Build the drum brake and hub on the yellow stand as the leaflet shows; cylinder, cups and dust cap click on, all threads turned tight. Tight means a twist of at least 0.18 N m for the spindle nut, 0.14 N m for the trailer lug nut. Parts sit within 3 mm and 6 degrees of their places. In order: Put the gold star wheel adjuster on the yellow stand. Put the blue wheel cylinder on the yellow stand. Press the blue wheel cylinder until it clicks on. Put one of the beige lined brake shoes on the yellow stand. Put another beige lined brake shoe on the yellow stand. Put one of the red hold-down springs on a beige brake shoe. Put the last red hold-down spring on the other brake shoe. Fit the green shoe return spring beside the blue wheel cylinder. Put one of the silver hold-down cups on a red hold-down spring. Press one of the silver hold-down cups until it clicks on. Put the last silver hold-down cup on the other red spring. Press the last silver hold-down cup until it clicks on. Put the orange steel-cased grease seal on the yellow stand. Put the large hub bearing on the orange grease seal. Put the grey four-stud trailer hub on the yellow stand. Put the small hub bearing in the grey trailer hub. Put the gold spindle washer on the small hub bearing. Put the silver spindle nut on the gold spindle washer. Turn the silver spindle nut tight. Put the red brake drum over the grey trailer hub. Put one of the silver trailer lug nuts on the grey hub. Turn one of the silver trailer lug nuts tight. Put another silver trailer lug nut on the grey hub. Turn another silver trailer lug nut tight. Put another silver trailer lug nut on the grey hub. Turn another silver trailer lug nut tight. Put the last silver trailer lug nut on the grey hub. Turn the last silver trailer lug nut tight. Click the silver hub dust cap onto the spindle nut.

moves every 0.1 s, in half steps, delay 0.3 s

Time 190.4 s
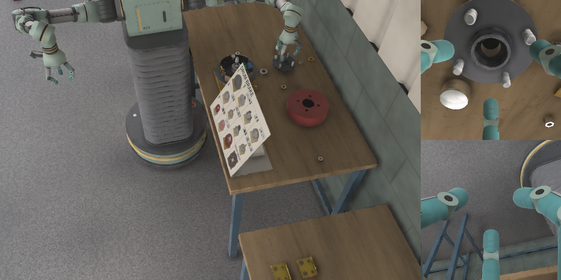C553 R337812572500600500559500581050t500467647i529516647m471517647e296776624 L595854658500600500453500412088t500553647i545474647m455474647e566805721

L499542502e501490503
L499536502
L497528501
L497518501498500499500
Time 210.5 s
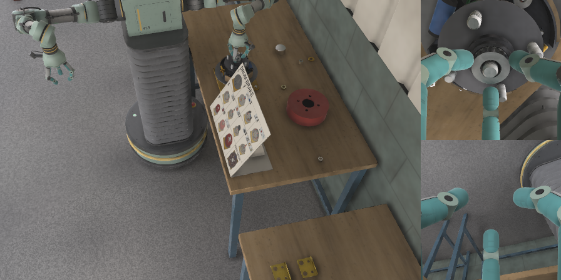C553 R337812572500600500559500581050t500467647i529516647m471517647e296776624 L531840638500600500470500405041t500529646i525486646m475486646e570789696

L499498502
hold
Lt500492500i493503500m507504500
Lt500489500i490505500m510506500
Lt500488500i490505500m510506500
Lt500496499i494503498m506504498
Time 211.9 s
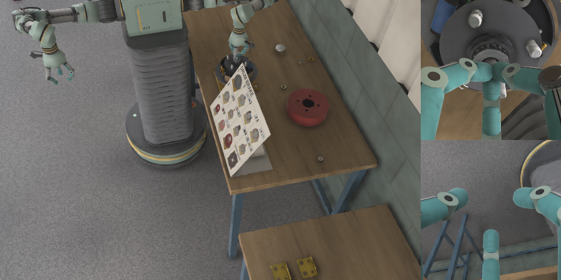C553 R337812572500600500559500581050t500467647i529516647m471517647e296776624 L531839637500600500470500405000t500510643i507497642m493497642e570789695

L501546503i509495506m490495506
L503556504i510494507m488494507
L503560504i511493508m486493508
Li512492510m484492510
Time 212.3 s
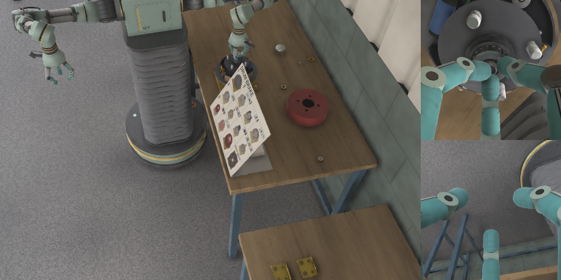C553 R337812572500600500559500581050t500467647i529516647m471517647e296776624 L531840637500600499470499405006t500516646i508495641m494495641e571789696

L506502497500500500500t500502500i514490512m480490512
Li516489513m478489513
L505504498t500501500i518488512m476488512
Li507497503m477490510
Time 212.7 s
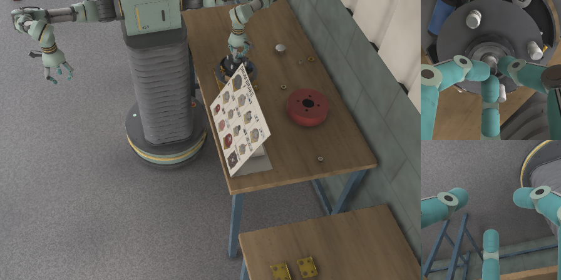C553 R336812572500600500559500581050t500467647i529516647m471517647e296776623 L531841638501600499470499405007t500516647i510496639m494496639e571789696

Li495504497m477490509
L499510506i492506495m476490509
L499510506m475490509
L499508506i497502498m474489509
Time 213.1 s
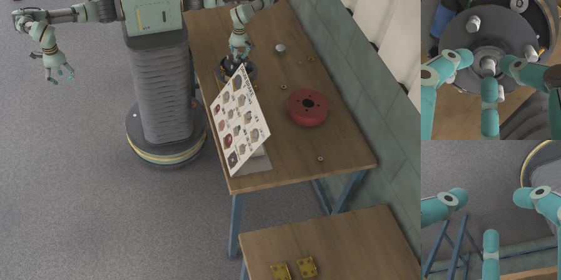C553 R337812571500600500559500581050t500467647i529516647m471517647e296776623 L532839636501600499470499405024t500518647i524485652m489492644e571789695

L499506506502500501500m473489508
L501506507m472489508
L503502504t500502500i501499500m492497501
L501488503m512505495
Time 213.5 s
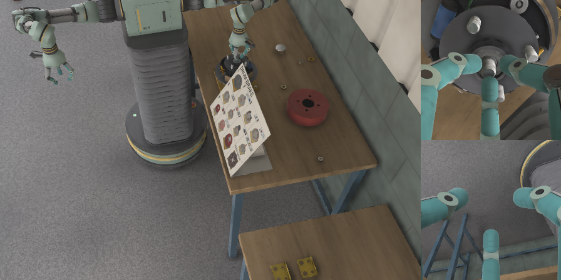C553 R337812572500600500559500581050t500467647i529516647m471517647e296776624 L532839636501600498470499405018t500518647i516491647m488492645e571789695

L499478502m517507494
L499472502
L499470502m506502498
L500476500
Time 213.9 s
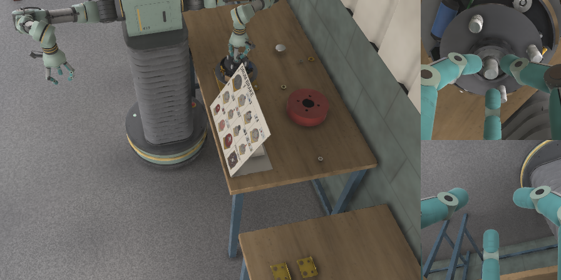C553 R337812572500600500559500581050t500467647i529516647m471517647e296776624 L532840637501600499470499405032t500519647i516490647m470485651e571789696

hold
hold
hold
hold
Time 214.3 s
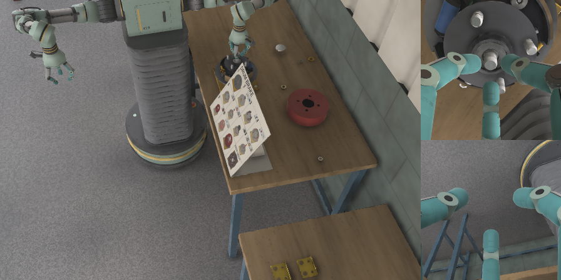C553 R337812572500600500559500581050t500467647i529516647m471517647e296776624 L532835637501600499470499405024t500520647i517490647m482490647e570788695

hold
L501498503
hold
L501500503
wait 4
Lt500507502i507496502m494497502
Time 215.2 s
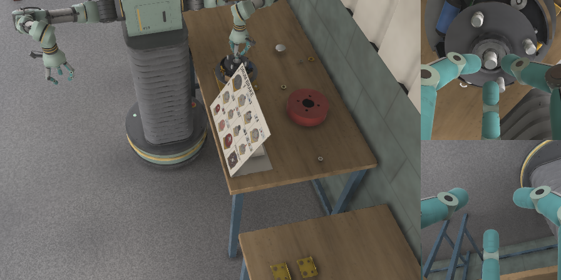C553 R337812572500600500559500581050t500467647i529516647m471517647e296776624 L532835637501600499470499405024t500520647i517490647m482490647e570788695

Lt500527506i523487506m477487506
Lt500547503i541476503m459477503
Lt500547498i545474497m456474497
Lt500535494i532481494m468482494
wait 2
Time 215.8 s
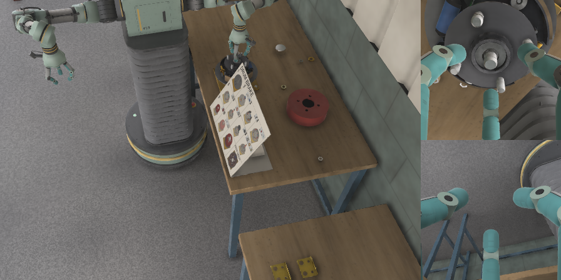C553 R337812572500600500559500581050t500467647i529516647m471517647e296776624 L532835637501600499470499405094t500557652i547473653m453473653e570788695

Li502499499
L503496504500498500500t500496500i498502500m502501500
L527494514500478500500t500487500i490506500m510505500
L557490525500456500500t500488500
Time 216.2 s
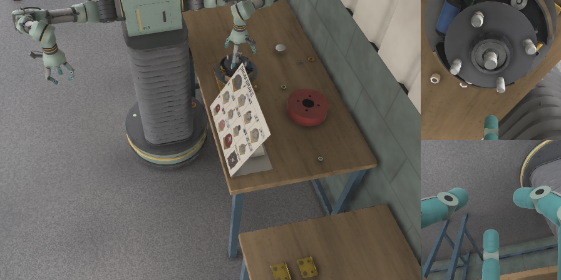C553 R337812572500600500559500581050t500467647i529516647m471517647e296776624 L532835637501600499470499405142t500582647i570459647m429460647e570788695

L585490536500434500500t500490499i491505499m509505499
L600494541500422500500t500494499i491505499m508505499
L606504544500416500500t500495500i491505500m509505500
L606512544500414500500t500495500i490506500m510506500
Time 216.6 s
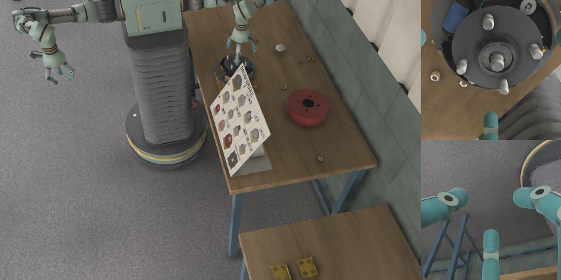C553 R337812572500600500559500581050t500467647i529516647m471517647e296776624 L538834639501600499485499401124t500570647i561465647m439465647e570790702

L604522543500414500500t500494500i490506500m510506500
L602528542500414500500t500493500i490506500m510506500
L602532542501416498500t500492500i490506499m510506500
L602532542501416498500t500492500i490506495m510506496e489522535
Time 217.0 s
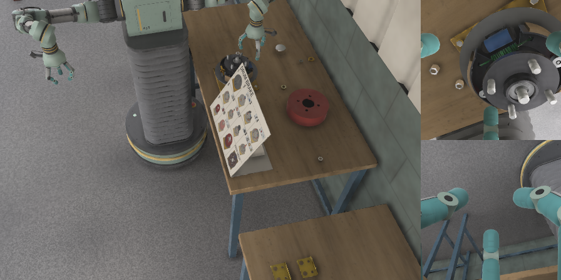C553 R337812572500600500559500581050t500467647i529516647m471517647e296776624 L556835646500600499534499406102t500562647i549471647m450471647e568795714

L602534542501416498500t500491500i490506491m510506492e490520528
L602534542500414500500t500491500i488507488m511506487e492522520
L602534542500414500500t500489495i495503493m509505490
L600534541500414500500t500488491i497502495m504502494
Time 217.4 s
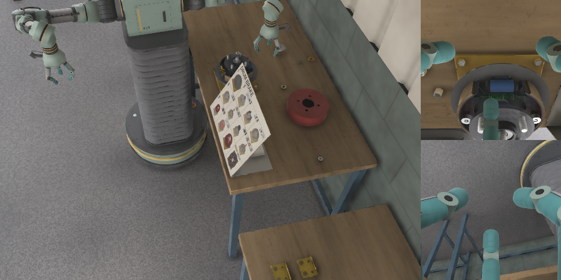C553 R337812572500600500559500581050t500467647i529516647m471517647e296776624 L572840652500600500571500430079t500554647i538478645m461478646e567798720

L600534541501416498500t500488488i498501498m502501498
L600532541501416498500t500489493i497502497m503502498
L600534541501416498500t500487497i486508492m514508492
L602532542501416498500t500503502i499500500m500500501
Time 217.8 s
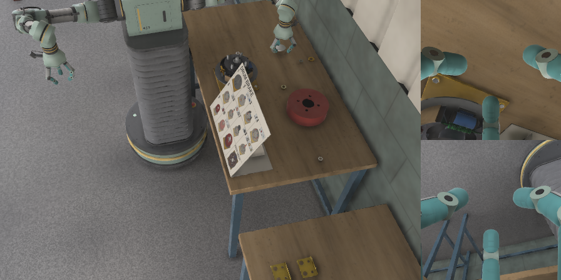C553 R337812572500600500559500581050t500467647i529516647m471517647e296776624 L590847659499600500597501475053t500540642i528484634m473484633e565801724

L600532541501416498500t500503498i503498502m496498502
L602532542499414497500t500501497i504498502m496498502
L600534541499414497500t500499497i503498501m497498501
L599534543500416500500t500499499
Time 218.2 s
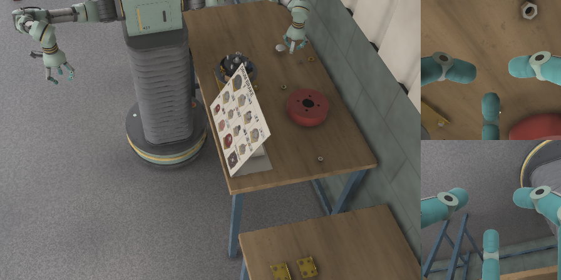C553 R337812572500600500559500581050t500467647i529516647m471517647e296776624 L610854666499600500595501531037t500530636i521488630m479488631e567800720

L591528538500424500500
L581522536501432498500
L555512524500452496500
L529504513
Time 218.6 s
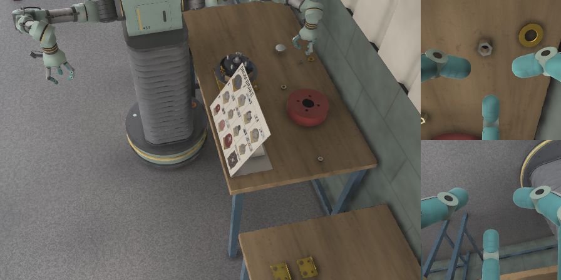C553 R338812572500600500559500581050t500467647i529516647m471517647e296776624 L625859672499600500572501569043t500530633i525485632m475485632e568798714

hold
hold
hold
hold
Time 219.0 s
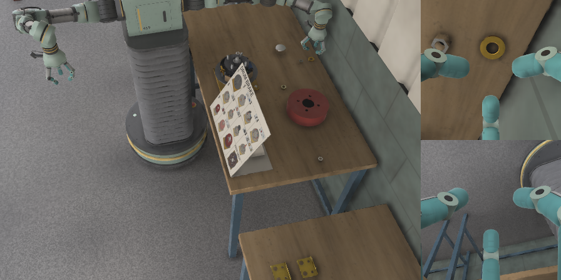C553 R338812572500600500559500581050t500467647i529516647m471517647e296776624 L636863676499600500547501588044t500530633i526485632m474485632e570795701

hold
hold
L495494502
hold
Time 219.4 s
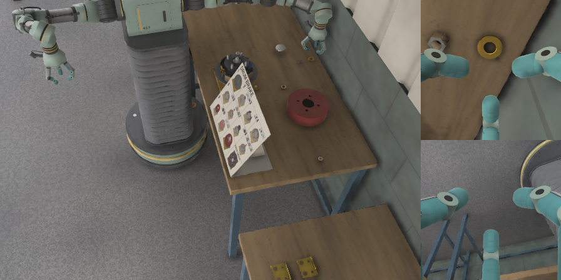C553 R338812572500600500559500581050t500467647i529516647m471517647e296776624 L636863677500600500547500589044t500530633i526485632m474485632e570795700

hold
hold
L497520501
L497544501
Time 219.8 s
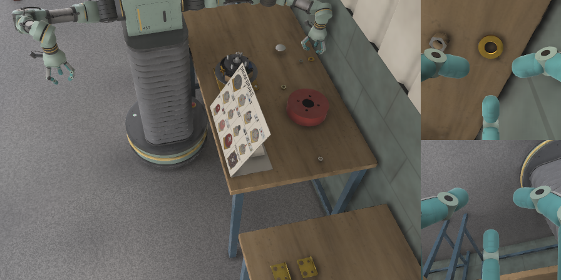C553 R338812572500600500559500581050t500467647i529516647m471517647e296776624 L636863677500600500547500588044t500530633i526485632m474485632e570795701

L497564501
L497572501
L499566502
L499554502
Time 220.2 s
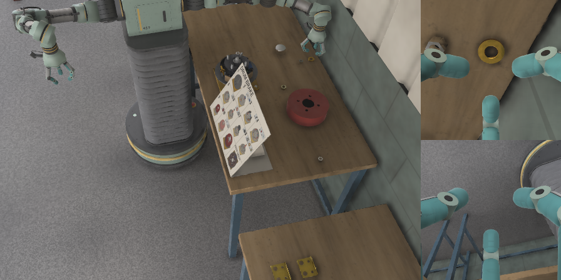C553 R337812572500600500559500581050t500467647i529516647m471517647e296776624 L636869677500600500547500588044t500530633i526485632m474485632e571797699

L499532502
hold
hold
hold
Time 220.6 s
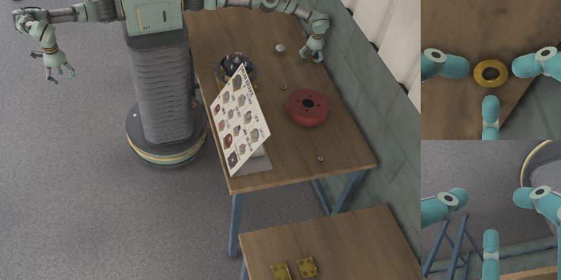C553 R338812572500600500559500581050t500467647i529516647m471517647e296776624 L636880676500600500547500588044t500530633i526485632m474485632e571802694

hold
Lt500494500i496503500m504502500
hold
Lt500495500m504503500
Lt500497500i496502500m504503500
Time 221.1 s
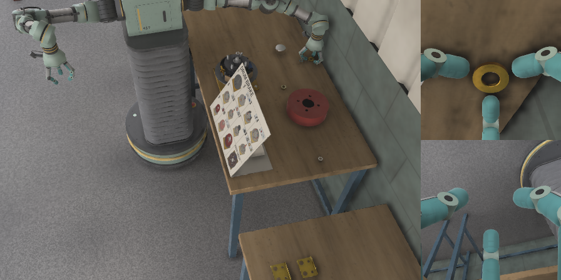C553 R338812572500600500559500581050t500467647i529516647m471517647e296776624 L636880677500600500547500588042t500528633i525485632m475485632e570802694

Lt500497500i496502500m504502500
Li496502500m504502500
Lt500502500i499500500m501500500
Lt500500499i497502498m503502498
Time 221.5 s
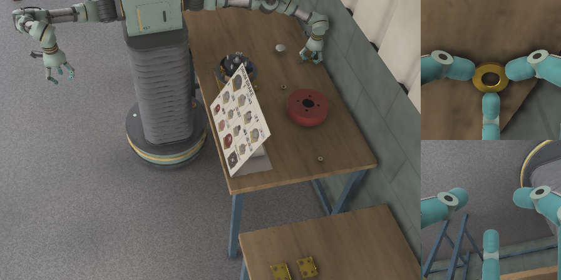C553 R338812572500600500559500581050t500467647i529516647m471517647e296776624 L636880677500600500547500588030t500523633i520488632m480488633e570802694

Lt500498498i496502497m504503497
hold
L497492501t500497499i496502499m504502499
L497484501
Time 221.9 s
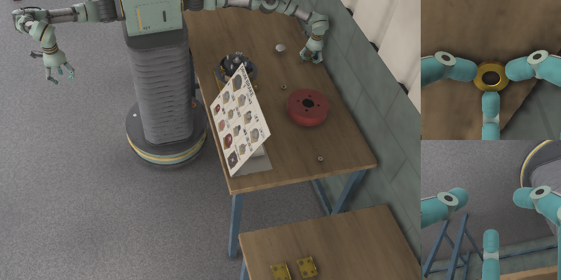C553 R337812572500600500559500581050t500467647i529516647m471517647e296776624 L636880676500600500547500588029t500523632i519489632m481489632e570802694

L497472501
L496460503i496502498m504502498
L496450503
L497444501
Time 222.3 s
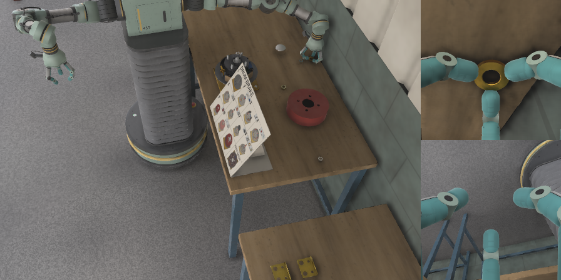C553 R338812572500600500559500581050t500467647i529516647m471517647e296776624 L636878676500600500547500588027t500522632i518490632m482489632e571801695

L497452501
L497468501
hold
hold
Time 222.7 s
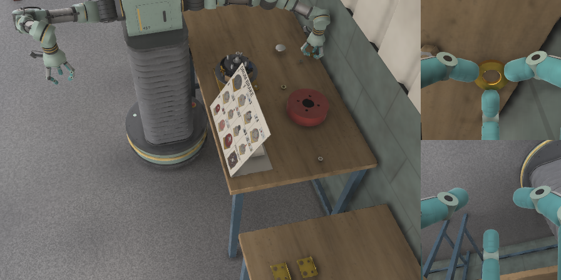C553 R338812572500600500559500581050t500467647i529516647m471517647e296776624 L636871677500600500547500588027t500522632i518490632m482489632e571798698

hold
B499500501
B490500502
B477499503
B466499504
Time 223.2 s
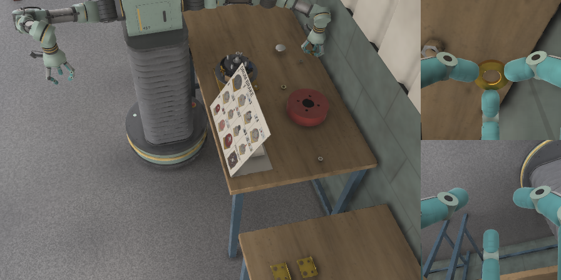C553 R338812572500600500559500581050t500467647i529516647m471517647e296776624 L636869677500600500547500588027t500522632i518490632m482489632e571797700

B466499505
B476499504
Lm503503498
hold
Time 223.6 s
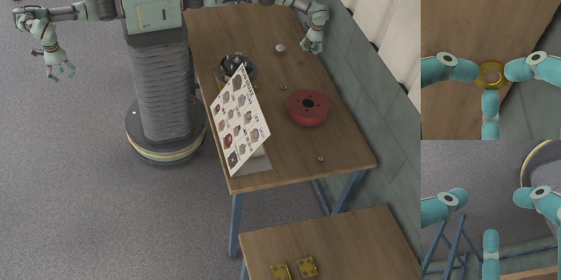C553 R336812581500600500558500581050t500467647i529516647m471517647e293777635 L634869689500600500546500589027t500522632i518490632m482489632e567797714

L502502480504500500500
hold
hold
L496492516
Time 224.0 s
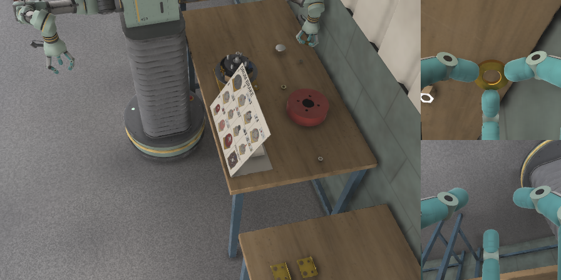C553 R335812584500600500558500582050t500467647i529516647m471517647e293776635 L632869693500600500545500589027t500522632i518490632m482489632e566797715

hold
hold
hold
hold
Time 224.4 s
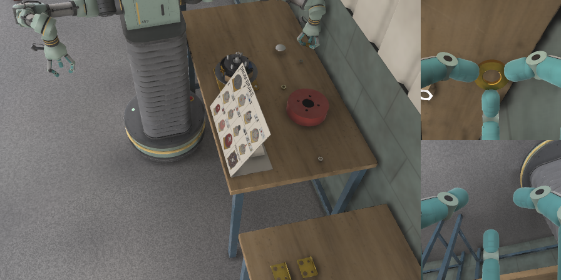C553 R335812584500600500558500582050t500467647i529516647m471517647e293776636 L632869694500600500545500589027t500522632i518490632m482489632e566797716

hold
L497496505
L495494502500502500500
L474488488500512500500
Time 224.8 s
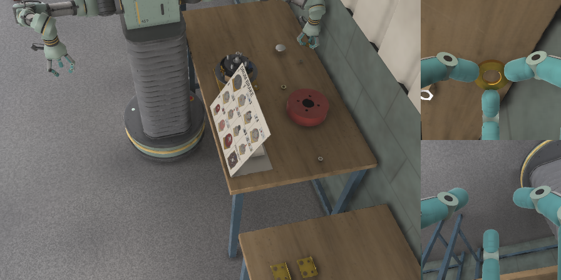C553 R336812584500600500558500582050t500467647i529516647m471517647e293776635 L632869693500600501545500589027t500522632i518490632m482489632e566797715

L451478473500526500500
L430468462500538500500
L418462458498544499500
L415460456498546499500
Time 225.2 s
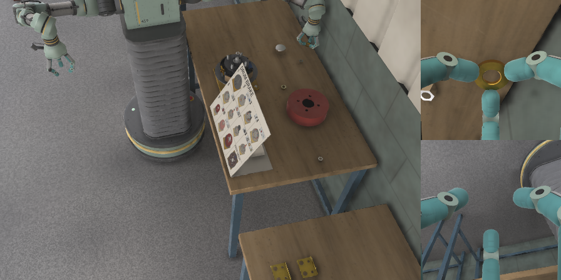C553 R335812584500600500558500582050t500467647i529516647m471517647e293776636 L631868693500600501547500588027t500522632i518490632m482489632e566796717

L413460455500548500500
L411460454500548500500
L409462453500548500500
L411462454499548502500
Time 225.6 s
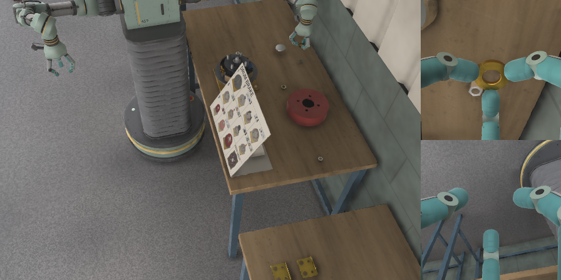C553 R335812584500600500558500582050t500467647i529516647m471517647e293776636 L617862685500600500569500572027t500522632i518490632m482489632e564798732

L411462454499548502500m503504498
L411462454499548502500
L411462454500548500500
L411462454500548500500
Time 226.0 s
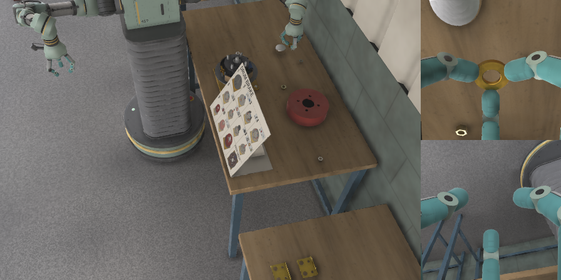C553 R335812584500600500558500582050t500467647i529516647m471517647e293776635 L604857678501600500585499553027t500522632i518490632m482489632e563799735

L411464454500548500500
L411464454499548502500
L414462453499546502500
R499498502 L413462455501546503500
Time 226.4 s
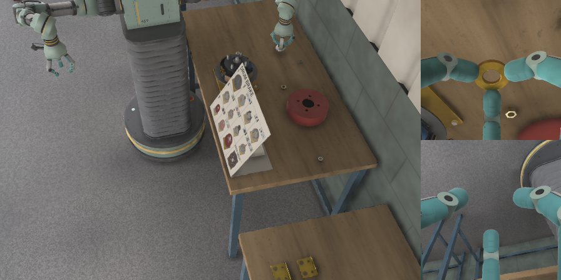C553 R335812584500600500558500582050t500467647i529516647m471517647e293776635 L589851670501600500596499526027t500522632i518490632m481491632e563798735

L413462455502548501500
L413464455500548500500m504501498
L413464455500548500500
L413464455499548502500
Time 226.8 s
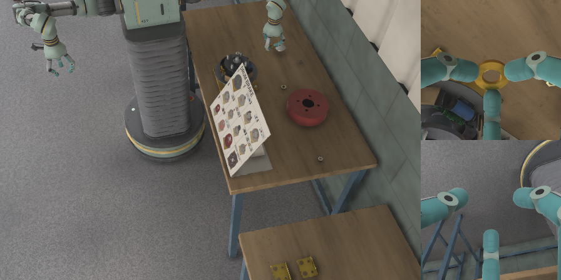C553 R335812584500600500558500582050t500467647i529516647m471517647e293776635 L572844660501600500600499495027t500522632i518490632m481491632e564795729

Re501502498 L411464454499548502500e508472436
L412466452499548502500e506468430
L412468452500548500500e504466425
L411478454500546500500e500466420
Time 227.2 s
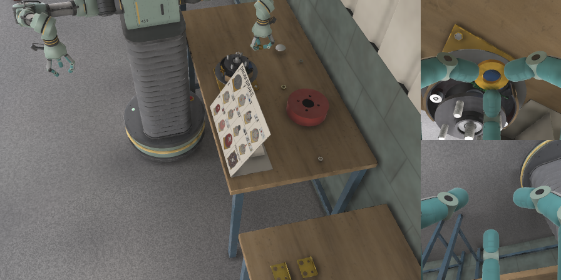C553 R335812584500600500558500582050t500467647i529516647m471517647e293776635 L559839653501600500595499470027t500522632i518490632m481490632e566793722

L409490453500546500500
L420510459499542502500
L438530468499534502500
L459530482499522502500
